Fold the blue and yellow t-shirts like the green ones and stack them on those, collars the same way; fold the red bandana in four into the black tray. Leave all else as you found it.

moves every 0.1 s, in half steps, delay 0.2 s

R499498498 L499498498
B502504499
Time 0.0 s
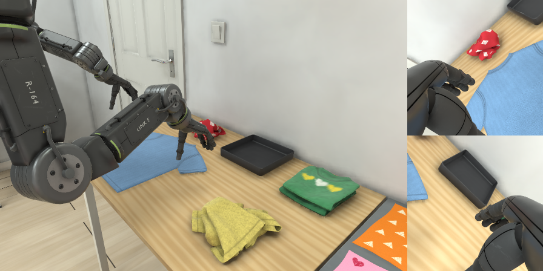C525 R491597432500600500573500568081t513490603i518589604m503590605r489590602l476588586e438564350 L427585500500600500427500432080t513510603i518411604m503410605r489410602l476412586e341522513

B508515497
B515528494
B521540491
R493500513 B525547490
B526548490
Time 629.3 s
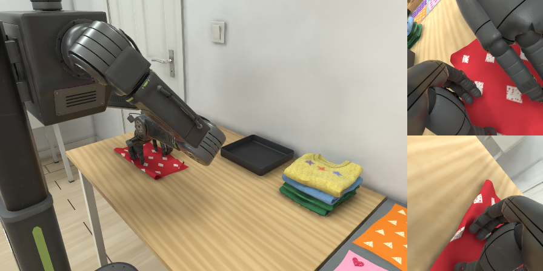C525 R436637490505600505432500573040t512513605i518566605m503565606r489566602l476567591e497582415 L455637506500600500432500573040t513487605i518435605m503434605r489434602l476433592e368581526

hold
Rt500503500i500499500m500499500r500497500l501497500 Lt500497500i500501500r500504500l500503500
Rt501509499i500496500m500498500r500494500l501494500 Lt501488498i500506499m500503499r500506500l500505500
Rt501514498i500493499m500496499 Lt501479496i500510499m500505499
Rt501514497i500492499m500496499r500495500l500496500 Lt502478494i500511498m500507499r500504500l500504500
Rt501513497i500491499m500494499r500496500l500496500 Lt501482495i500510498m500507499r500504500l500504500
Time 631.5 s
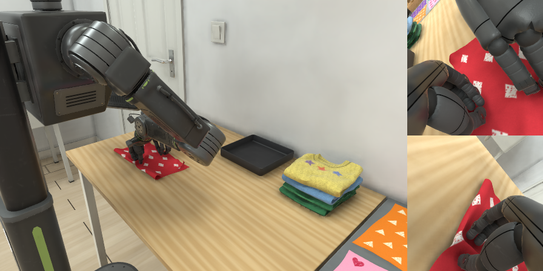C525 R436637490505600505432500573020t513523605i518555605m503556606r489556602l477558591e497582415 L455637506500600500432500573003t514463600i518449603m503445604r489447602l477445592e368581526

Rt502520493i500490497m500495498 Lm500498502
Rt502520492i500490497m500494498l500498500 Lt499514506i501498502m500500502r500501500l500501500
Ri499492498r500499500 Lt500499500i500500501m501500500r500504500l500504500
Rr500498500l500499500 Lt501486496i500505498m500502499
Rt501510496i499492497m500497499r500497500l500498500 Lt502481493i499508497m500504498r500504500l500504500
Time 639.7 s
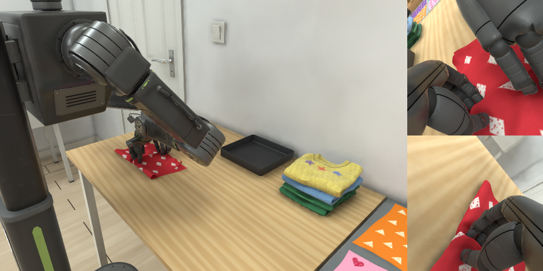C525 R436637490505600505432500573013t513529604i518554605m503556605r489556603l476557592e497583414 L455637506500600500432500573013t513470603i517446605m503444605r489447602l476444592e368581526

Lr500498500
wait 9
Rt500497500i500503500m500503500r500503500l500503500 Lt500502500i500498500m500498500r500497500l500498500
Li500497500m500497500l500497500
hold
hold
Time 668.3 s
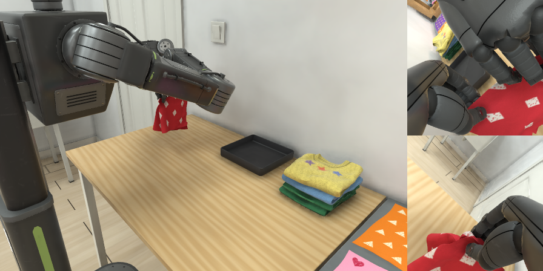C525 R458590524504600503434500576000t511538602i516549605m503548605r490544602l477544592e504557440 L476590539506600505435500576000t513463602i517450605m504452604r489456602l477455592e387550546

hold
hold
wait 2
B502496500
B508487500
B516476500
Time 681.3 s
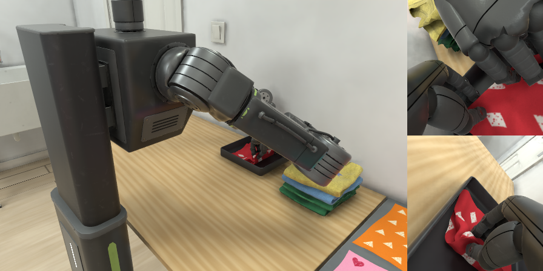C525 R547631483498599516435486574000t511538602i516549605m503548605r490544602l477544592e560579387 L565631498500598518435486574000t514463602i517450605m504452604r489456602l477455592e480568504

R505506490 L505504490
hold
hold
R497498499
hold
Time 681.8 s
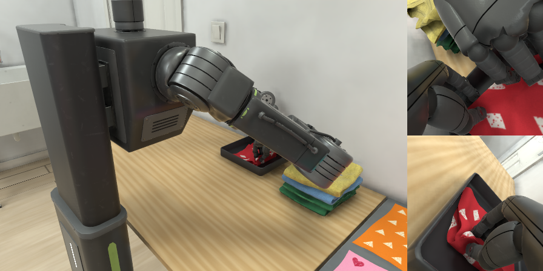C525 R549633481498599516435486574000t511538602i516549605m503548605r490544602l477544592e560579386 L567632496500598519435486574000t514463602i517450605m504452604r489456602l477455592e482567502

hold
Rt505517491i501486494m500494497r500501500l500502500 Lt502482491i500513495m500505498r500499501l500498500
Rt503503498i502496498m500502500r499507501l499508501 Lt500497498i501504498m500497500r500492501l499493501
Rt502486502i502508500m500510501r500515500l499515501 Lt499514502i501492500m500489501r500485501l500488501
Rt501479503i501513500m501513501l499515500 Lt499520502i500488500m500487501r501487500l500486500
Rt501477502i500515500m500511500r501508499l501511499 Lt499522503i500486501m500488501r501492499l500491500
Rt500487501i500508500r500506500l501507499 Lt500512501i500493500m500494500r500494499l501493499
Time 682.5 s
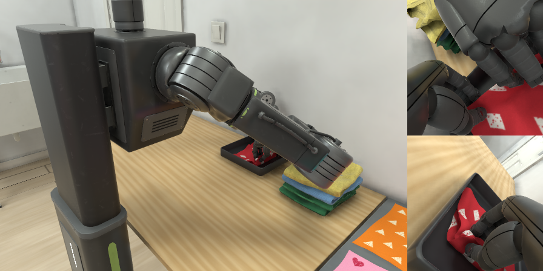C525 R549632481498599516435486574001t512536602i518549605m503551605r489550603l476551593e560579386 L567632496500598519435486574002t514464602i518451604m504449604r489449603l476449593e482567501

Rt500496500i500502500m500502500r500504500 Lt500504500i500498500m500498500l500495499
Lr500497500
Ll500498500
hold
hold
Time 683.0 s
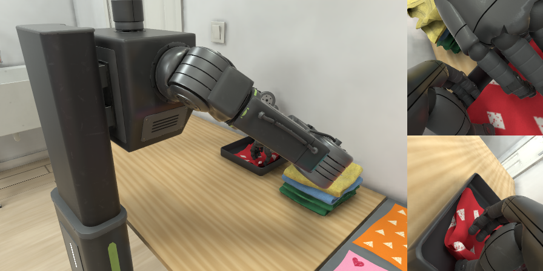C525 R549632481498599516435486574033t513516604i518562605m503562605r489562602l477564592e560579386 L567632496500598519435486574032t513483604i518438605m504438605r489438602l477437591e482567501

hold
L497496499
R499498498 Le504490501
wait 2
R499496498
hold
L497496499
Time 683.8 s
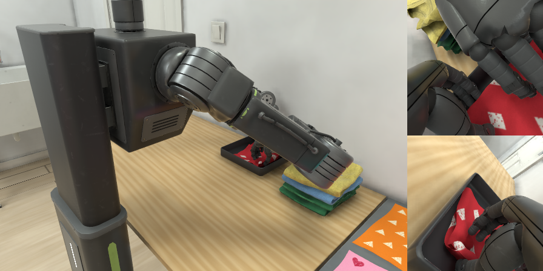C525 R549632481498599516435486574033t513517604i518562605m503562605r489562602l477564592e560579385 L568632496500598519435486574032t513483604i518438605m504438605r490438602l477436592e483566502

hold
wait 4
R496498501 L494496500
L493496498
hold
hold
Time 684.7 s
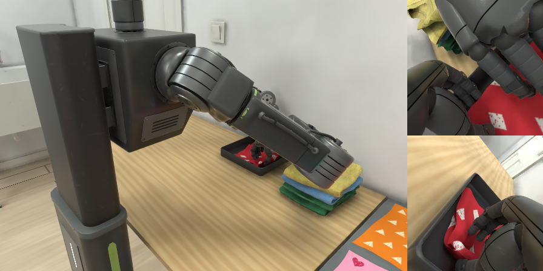C525 R549632480498599516435486574033t513517604i518562605m503562605r489562602l477564592e560579385 L568632496500598519435486574032t513483604i518438605m504438605r490438602l477436592e483566502

hold
hold
R496490501 L494490500
R496482501 L494484500
R496476501 L494476500
R496474501 L494474500
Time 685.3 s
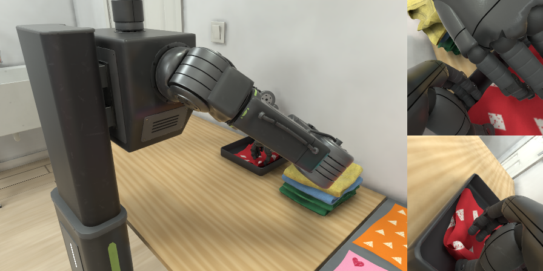C525 R549632481498599516435486574033t513517604i518562605m503562605r489562602l477564592e560579385 L567631496500598519435486574032t513483604i518438605m504438605r490438602l477436592e482566503

R496474501 L494474500
R496474501 L494474500
R496470499 L492470500
R493466498 L489466499
R492464494 L489462499
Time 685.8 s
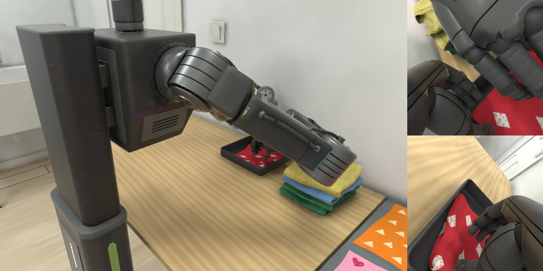C525 R549627481498599516435486574033t513517604i518562605m503562605r489562602l477564592e561577385 L566627496500598519435486574032t513483604i518438605m504438605r490438602l477436592e481564506

R492462494 L489462499
R491462492 L489460499
R492464494 L489464499e493480517
R492474496 L489472499
R495484497
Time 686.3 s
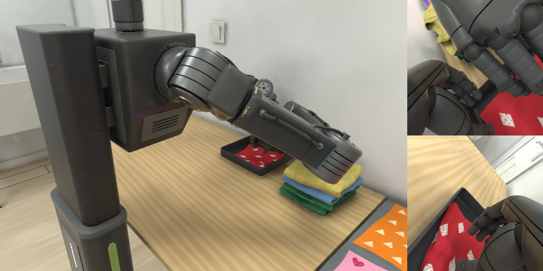C525 R548620480498599516435486574032t513517604i518562605m503562605r489562602l477564592e563575384 L565620496500598519435486574032t513483604i518438605m504438605r490438602l477436592e479562510

hold
hold
hold
R496496499500502500500t500498500i500502500m500502500r500502500l500502500 L494498502500498500500t500502500i500498500m500498500r500497500l500498500
R492496496500504500500t500497500i500503500r500503500l500503500 L489494504499496498500t500503500i500497500m500497500l500497500
R487492493498510501500t500495500i500505500m500504500r500505500l500505500 L479490507497494499500t500505500i500495500m500495500r500495500l500495500
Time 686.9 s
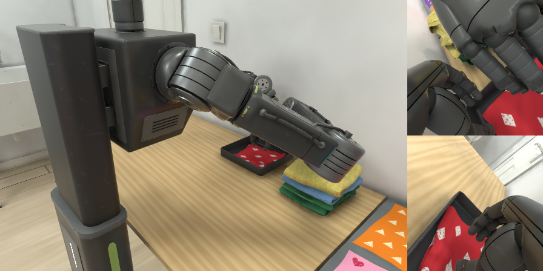C525 R547617480498599516435486574033t513517604i518562605m503562605r489562602l477564592e564573383 L564617496500598519435486574032t513483604i518438605m504438605r490438602l477436592e478560512

R484490488498516501500t500498500i500502500m500502500r500502500l500502500 L468486510496492499500t500503500i500498500m500497500r500498500l500498500
R479484486499522503500t500495500i500505500m500505500r500505500l500504500 L454482514496488499500t500505500i500495500m500495500r500495500l500495500
R475480480499526503500t500498500i500502500m500502500r500502500l500502500e504488474 L445478517495484497500t500502500i500498500m500498500r500498500l500498500
R470476478499532503500t500494500i500506500m500506500r500506500l501503500 L434474523493480498500t500506500i500494500m500495500r500494500l500497500
R467474475497536503500t500498500i500502500m500502500r500502500l500502500 L424472526491478499500t500502500i500498500m500498500r500498500
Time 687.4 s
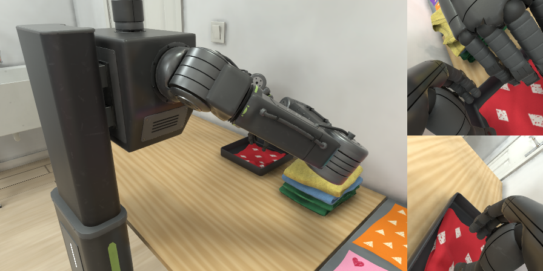C525 R546616478498599516440486579041t513513604i518566605m503566605r489567602l477568592e564573380 L560616497500599517431487572041t513488604i518434605m504433605r490433602l477431592e473560516

R462472472497540503500t500494500i500506500m500506500r500506500l500506499 L417468528491476499500t500506500i500494500m500494500r500494500l500496500
R460470471497542503500t500498500i500501500m500501500r500501500l500503500 L411466530491474499500t500502500i500499500m500498500r500499500l500497500
R456468467497544503500t500493500i500506500m500506500r500506500l500506499 L407464531491472499500t500506500i500494500m500494500r500494500l501497499
R456466467497546503500t500498500i500501500m500502500r500501500l501499501 L406464533489472499500t500502500i500499500m500499500r500498500l500498499e398482542
R456468467497548505500t500493500i500507500m500507500r500507500l500505498 L406462533489472499500t500507500i500493500m500494500r500493500l500494498
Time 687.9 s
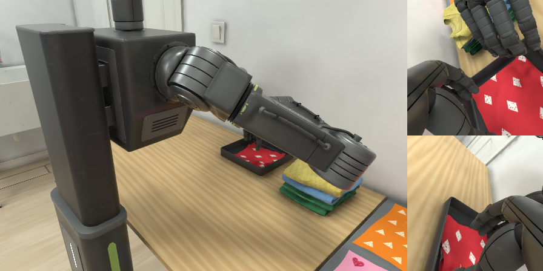C525 R539611473500599514464487593053t512506604i518572605m503572605r489573602l477575591e564572374 L545609503499599512420492560054t512494604i518428605m504427605r490427602l477425592e457558527

R459468469497548505500t500498500i500502500m500502500r500502500l500501500 L408462533489472499500t500502500i500498500m500499500r500498500l499497499
R461470468497546505500t500493500i500507500m500507500r500507500l500506497 L411464530491474499500t500507500i500493500m500493500r500494500l500494498
R464470471497542503500t500498500i500502500m500502500r500502500l500504499 L415468529491476499500t500502500i500498500m500498500r500498500l500498499
R466472473497540503500t500494500i500506500m500507500r500507500l500506497 L422470526491478499500t500507500i500494500m500493500r500493500l500494498
R470474476497536503500t500497500i500502500m500503500r500503500l500503499e497508518 L430472524493480498500t500502500i500498500m500498500r500498500l500498499
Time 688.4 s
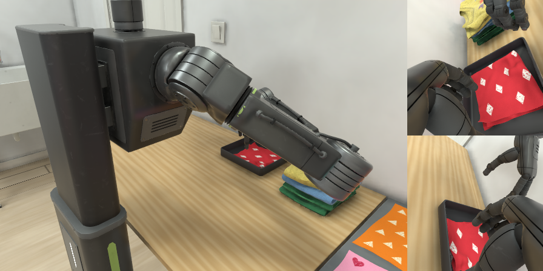C525 R531605467501599511495489599068t512499604i518580605m503579606r489580603l477579590e561575370 L527602510499600506410497544067t512501604i518420605m503421605r490420602l477420590e437555535

R475478479497530503500t500494500i500506500m500506500r500506499l500504498e504500520 L439476521494482500500t500506500i500495500m500493500r500494500l500495498
R480482483498524501500t500497500i500503500m500502500r500502499e508494520 L451480517496484499500t500502500m500497500r500498500l500498499
R486488488498518501500t500495499i500506499m500506500r500506500l500504498e508492520 L464486511496488501500t500506499i500494499m500493500r500494500l500495497
R489492493498512501500e508490519 L475490508l500497498
L484494503498496501500r500496500
